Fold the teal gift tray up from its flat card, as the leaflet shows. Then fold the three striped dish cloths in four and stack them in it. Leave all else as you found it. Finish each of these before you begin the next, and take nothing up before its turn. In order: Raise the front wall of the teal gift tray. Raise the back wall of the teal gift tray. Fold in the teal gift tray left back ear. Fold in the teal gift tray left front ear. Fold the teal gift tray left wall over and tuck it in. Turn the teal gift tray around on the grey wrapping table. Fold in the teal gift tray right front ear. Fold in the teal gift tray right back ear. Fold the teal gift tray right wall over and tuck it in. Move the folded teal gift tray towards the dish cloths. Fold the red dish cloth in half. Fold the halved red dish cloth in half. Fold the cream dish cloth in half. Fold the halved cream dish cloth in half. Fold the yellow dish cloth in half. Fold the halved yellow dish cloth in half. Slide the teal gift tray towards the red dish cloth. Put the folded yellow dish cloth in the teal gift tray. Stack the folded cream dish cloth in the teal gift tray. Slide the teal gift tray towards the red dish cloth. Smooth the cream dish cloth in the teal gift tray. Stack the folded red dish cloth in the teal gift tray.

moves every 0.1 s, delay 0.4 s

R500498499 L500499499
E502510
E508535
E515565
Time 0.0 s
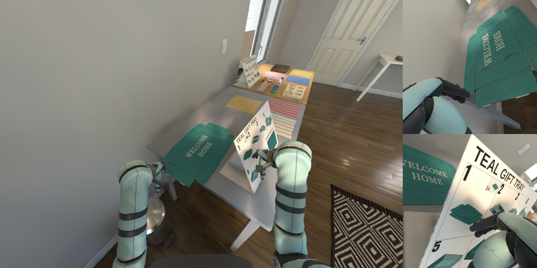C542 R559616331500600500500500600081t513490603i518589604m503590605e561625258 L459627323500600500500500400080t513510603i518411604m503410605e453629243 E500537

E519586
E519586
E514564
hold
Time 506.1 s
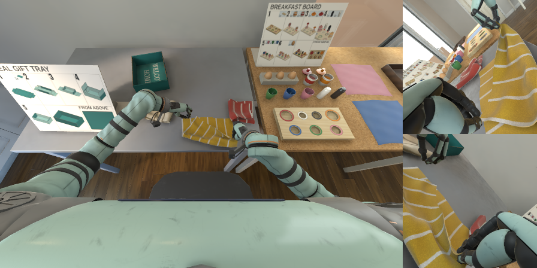C565 R536630308499600508487492599000t512535605i518538604m503538605e596614241 L483636338524597507408525471000t513463602i518455604m503453604e407605272 E500560

L509506505501499499500
L507507503i500499500
L507508502
L507508502
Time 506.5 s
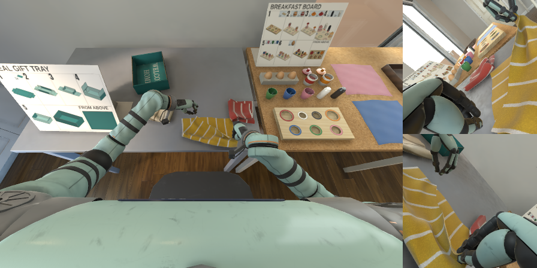C565 R536630308499600508487492599000t512535605i518538604m503538605e596614241 L491638345532594510411533468002t513467604i518452605m504452605e415608274 E500560

L507506503
L504503502
hold
hold
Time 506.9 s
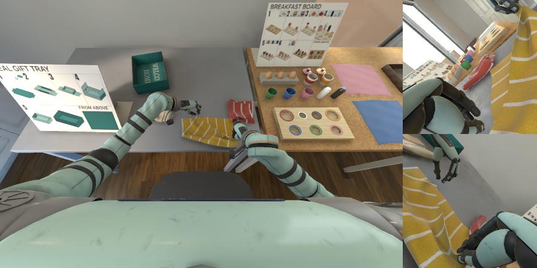C565 R536630308499600508487492599000t512535605i518538604m503538605e596614241 L495643347532594511412534468006t513470604i518451606m504451605e420609275 E500560

hold
L500501499
L500503499
L501503499
L501503499
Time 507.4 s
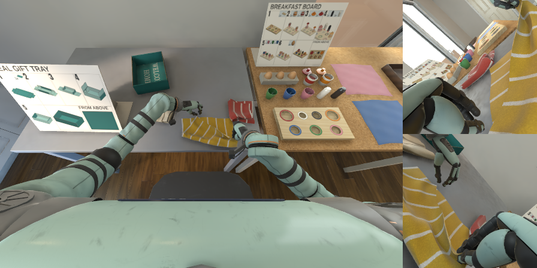C565 R536630308499600508487492599000t512535605i518538604m503538605e596614241 L496644347532594511412534468006t513470604i518451606m504451605e422609276 E500560

L500503499
L500503499501500500500
hold
hold
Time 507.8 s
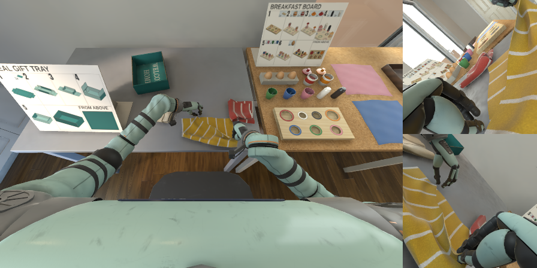C565 R536630308499600508487492599000t512535605i518538604m503538605e596614241 L496646347532594511412534468006t513470604i518451606m504451605e422610276 E500560

hold
L500499499
L500500499
hold
L499500499
hold
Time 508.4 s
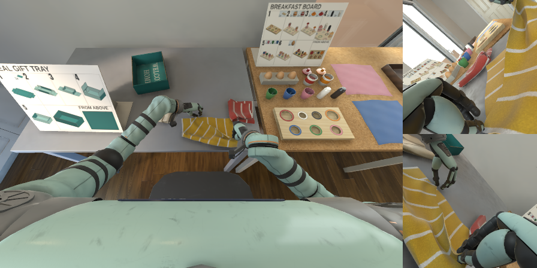C565 R536630308499600508487492599000t512535605i518538604m503538605e596614241 L496647347532594512412534468006t513470604i518451606m504451605e423610275 E500560

L500500500
hold
L500500499t500502501
hold
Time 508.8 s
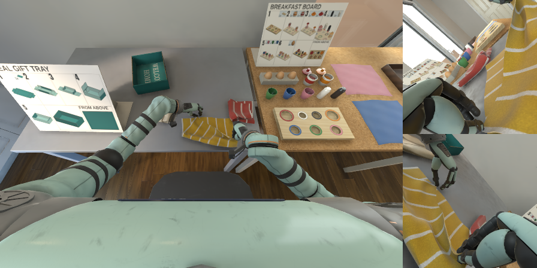C565 R536630308499600508487492599000t512535605i518538604m503538605e596614241 L496648347532594512412534468005t513469604i518451606m504451605e423610275 E500560

Lt500503501
hold
R500499503499500500500 L499500500
R500500509497500500500 L496500500t500504501
R500501513496500500500 L493500501
R499501514496500499500 L491500501
R498501513496500499500e495500517 L491500501t499505501
R499501513496500499500 L492500501
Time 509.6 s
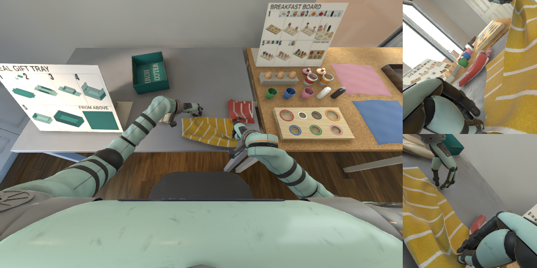C565 R536630309499600508487492599000t512535605i518538604m503538605e596614242 L496648348532594512412534468004t513468604i518451606m504451605e423610276 E500560

R500500513496500499500 L492501501t499506501
R499500513496500500500 L492501502
R498501513496500500500 L492501502
R499501514496500499500 L492500501t499507501
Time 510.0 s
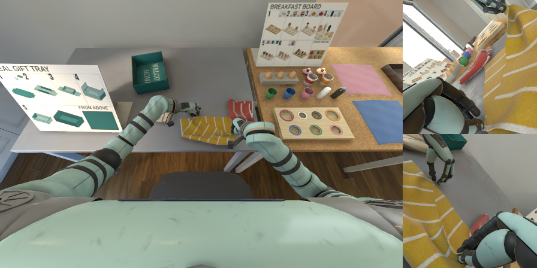C565 R535631315499600501487499599000t512535605i518538604m503538605e593615248 L493648348532594512412534468004t513468604i518451606m504451605e421609275 E500560

R499501513497499499500 L491500500
R499503512497499500500 L491501500t498507502
R499505511497499500500 L491501499
R500505511498499499500 L490501498t498507502
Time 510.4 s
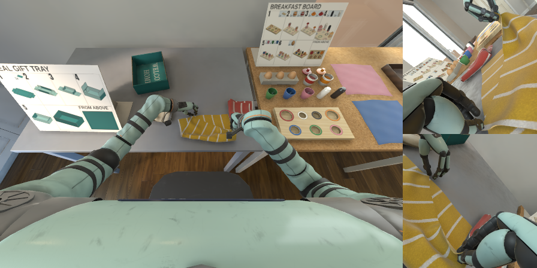C565 R535632322500600493487507599000t512535605i518539604m503538605e590614257 L489648349532594512412534468004t513468604i518451606m504451605e419609275 E500560

R500505510498499499500 L490501499
R499504511498499500500 L491501499t499508502
R499505511497499500500 L491501499
R499505511497499499500 L490501499t499509502
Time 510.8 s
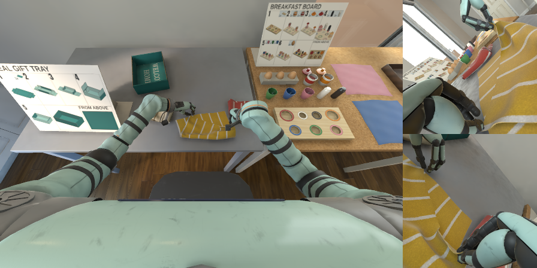C565 R535634326501599489485511598000t512535605i518539604m503538605e589613260 L486648349532594512412534468005t513469604i518451606m504451605e418609275 E500560

R499505509 L491501498t499509501
R499505507500499500500 L492501497
R499505506500498500500 L493501497
R500505505500498500500 L494501497
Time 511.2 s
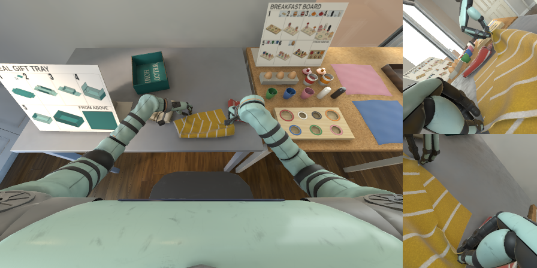C565 R535637331502599485484515597000t512535605i518539604m503538605e587612265 L482648349532594512412534468005t512469605i518451606m504451605e416608274 E500560

R500505505 L494501497t500508502
R499505505500499500500 L493501497
R499504504
R500501501501499500500 L497502498
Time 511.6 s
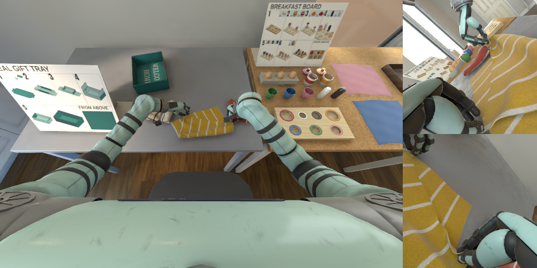C565 R535640335503599483482517597000t512535605i518539604m503538605e587611267 L479647349532594512412534468006t512470604i518451606m504451605e414608273 E500560

hold
L499501499t501509502
hold
R499496500 L499498499t501513501i500497500m500496500
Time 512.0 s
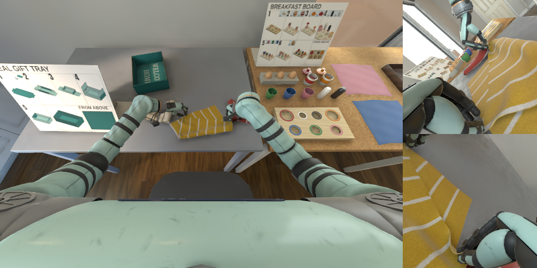C565 R535643338503598483480517597000t512535605i518539604m503538605e587611268 L477647348532594512412534468006t512470604i518451606m504451605e412608272 E500560

R497491501502500501500 L498492498499498501500
R496488502504500501500 L498487497499496501500t500511501m500497500
R497488502504500501500 L499484497499496501500t500502500
R498488501504500501500 L499483496499496501500t500494499
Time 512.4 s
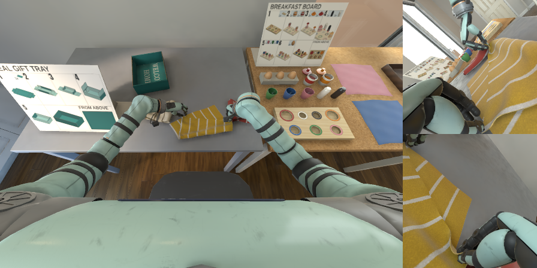C565 R535643338503599484480517597000t512535605i518539604m503538605e587611268 L477647348532594512412534468007t513471605i518451606m504451605e412608272 E500560

R498488501505500501500 L499483497499496501500t500492499
R497484502505500501500 L497485495499495501500t500499499i500494500m500494500
R495478504506499501500 L494487492500492501500t500506500i500490500m500490500
R493473504508499501500 L491488490500489501500
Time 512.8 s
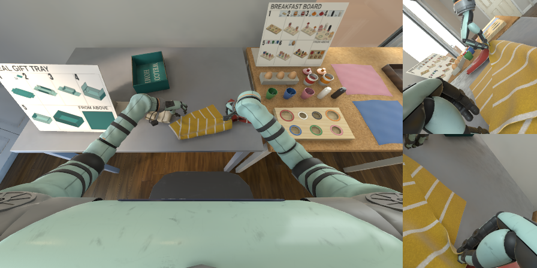C565 R534639339502599488480512597000t512535605i518539604m503538605e587610268 L476643347530595512413532464021t513482606i518448606m504448605e409607271 E500560

R493472503508500502500 L491488489499489501500
R494472503508500502500 L491488489499489501500
R494472504508500502500 L492488490499489501500e497505485
R494472504508500502500 L492489490499489501500
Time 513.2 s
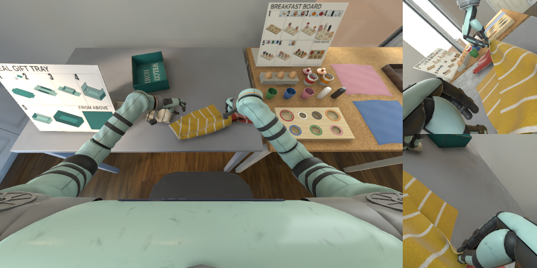C565 R531631341500600498479502598000t512535605i518538604m503538605e586610270 L474636344527595514417530454026t513480605i518442606m503441605e404606266 E500560

R494472504508500501500 L491489490499489501500
R494472504508500501500e498495509 L491489489499489501500
R494473503508500502500e499495509 L492488489500489501500
R494473503508500502500e497496509 L494489491500490501500t500504500i500496500m500497500
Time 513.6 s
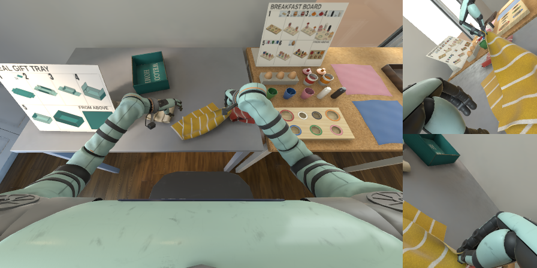C565 R528619343497599510479490597000t512535605i518538604m503538605e585609273 L470631340522596517426528439032t513483605i518438606m503438606e402608260 E500560

R494472503507500502500e494496510 L496491493499490501500t500510500i500491500m500491500
R494472503507500501500e493495511 L498492494500491501500t500510500i500490500m500491500
R493472503507500501500e493494511 L499492494500491500500
R493472503506500501500e493494511 L499492494500491500500
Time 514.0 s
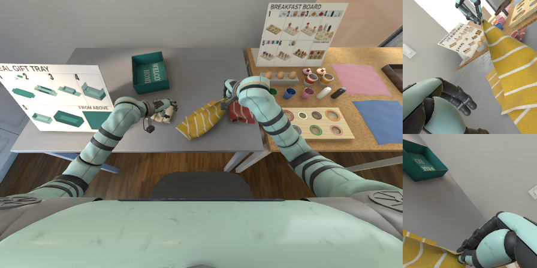C565 R525607346495597522480478595000t512535605i518538604m503538605e584607277 L466627336518596520437527427032t513483605i518438606m503438606e401610254 E500560

R494472502506500502500e493493512 L498492494500491500500
R494473502507500502500 L499492495500491500500m500499500
R494473503507500501500 L499492495500491500500
R494472503506500501500 L499492494500492501500
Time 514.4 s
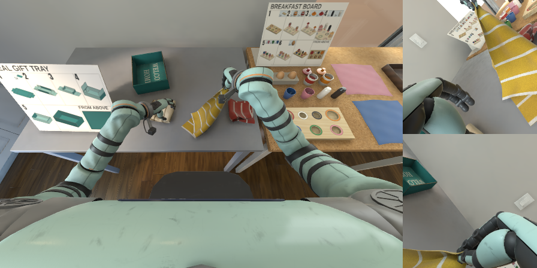C565 R522595348493595532480468593000t512535605i518538604m503538605e580605282 L464624334515597521448526419051t513493605i518428606m503429606e404612250 E500560

R494472503506500501500 L498492494500492501500
R495478501505500501500 L499494496500493500500
R498489500503500501500
L501498498
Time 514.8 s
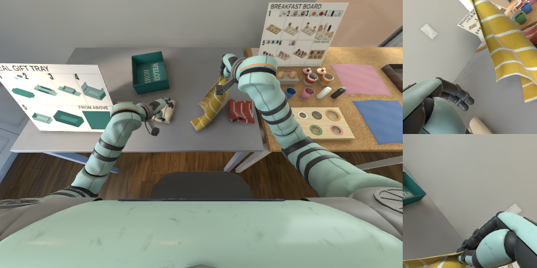C565 R520584349492592539481460590000t512535605i518538604m503538605e578602286 L463621332512597523458526413053t513493605i518428606m503428606e408615249 E500560

hold
hold
hold
hold
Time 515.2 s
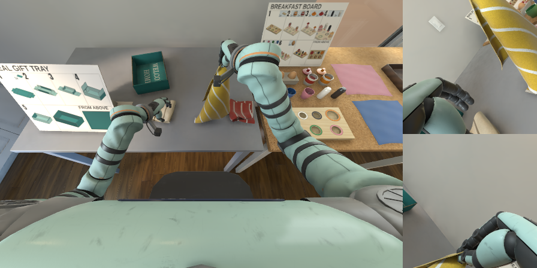C565 R518576351490589545482454587000t511535605i518538604m503538605e575600289 L463619331509597524466526409053t513493605i518428606m503428605e411616248 E500560

hold
hold
hold
hold
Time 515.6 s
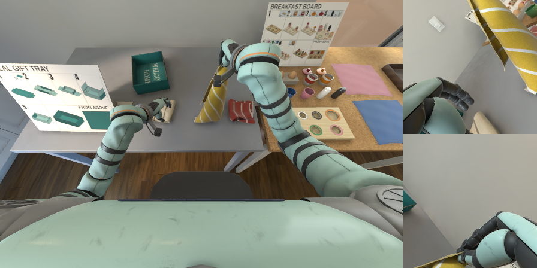C565 R518576351490589545482454587000t511535605i518538604m503538605e575600289 L463619331509597524466525409053t513493605i518428606m503428605e411616247 E500560

hold
hold
hold
hold
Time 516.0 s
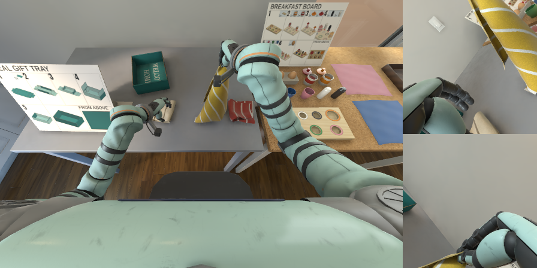C565 R518576351490589545482454587000t511535605i518538604m503538605e575600289 L463619331509597524466525409053t513493605i518428606m503428605e411616247 E500560

hold
hold
hold
hold
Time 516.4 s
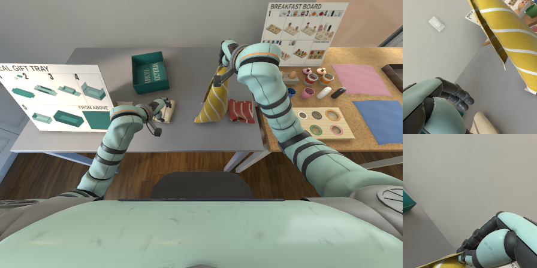C565 R518576351490589545482454587000t511535605i518538604m503538605e575600289 L463619331509597524466525409053t513493605i518428606m503428605e411616247 E500560

hold
hold
hold
hold
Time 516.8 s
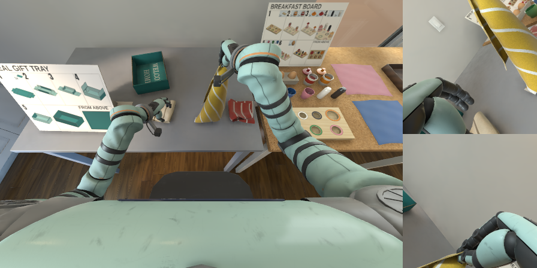C565 R518576351490589545482454587000t511535605i518538604m503538605e575600289 L463619331509597524466525409053t513493605i518428606m503428605e411616247 E500560

hold
hold
hold
hold
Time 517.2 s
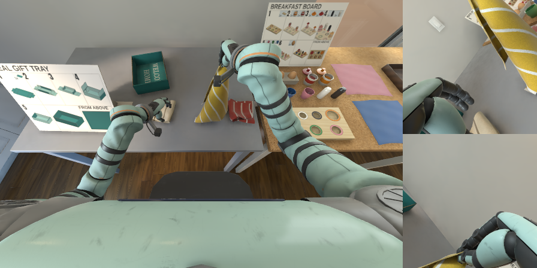C565 R518576351490589545482454587000t511535605i518538604m503538605e575600289 L463619331509597524466525409053t513493605i518428606m503428605e411616247 E500560

hold
hold
hold
hold
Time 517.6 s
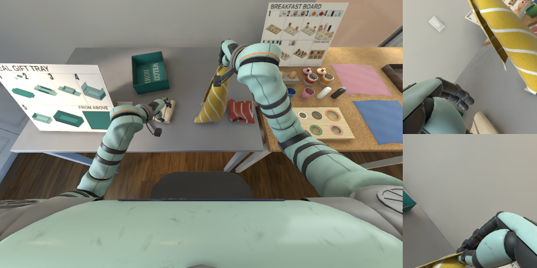C565 R518576351490589545482454587000t511535605i518538604m503538605e575600289 L463619331509597524466525409053t513493605i518428606m503428605e411616247 E500560

hold
hold
hold
hold
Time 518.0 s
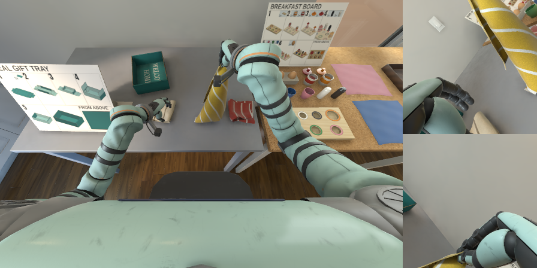C565 R518576351490589545482454587000t511535605i518538604m503538605e575600289 L463619331509597524466525409053t513493605i518428606m503428605e411616247 E500560

hold
hold
hold
hold
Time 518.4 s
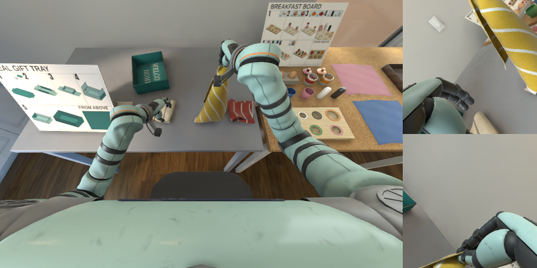C565 R518576351490589545482454587000t511535605i518538604m503538605e575600289 L463619331509597524466525409053t513493605i518428606m503428605e411616247 E500560

hold
hold
hold
hold
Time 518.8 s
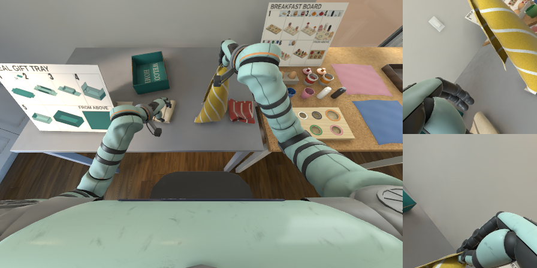C565 R518576351490589545482454587000t511535605i518538604m503538605e575600289 L463619331509597524466525409053t513493605i518428606m503428605e411616247 E500560

hold
hold
hold
L504500503501496494500t500498500i500503500m500504500
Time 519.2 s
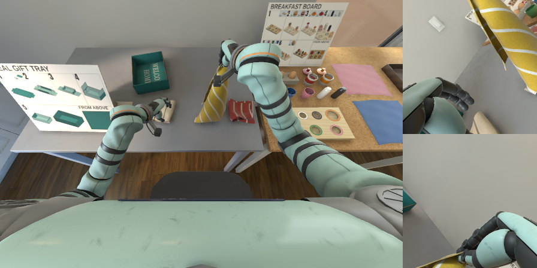C565 R518576351490589545482454587000t511535605i518538604m503538605e575600289 L463619331509597524466525409053t513493605i518428606m503428605e411616247 E500560

L507502506501493489500t500492500i500508500m500505500
L508503506501492488500t500491500i500509500m500505500
L509502506501491487500t500497500i500504500m500505500
L509502506501492487500t500497500i500503500m500505500
L509503506501492487500t500497499i500504499m500502499
L509503506501491487500t501486497i500511498m500504499
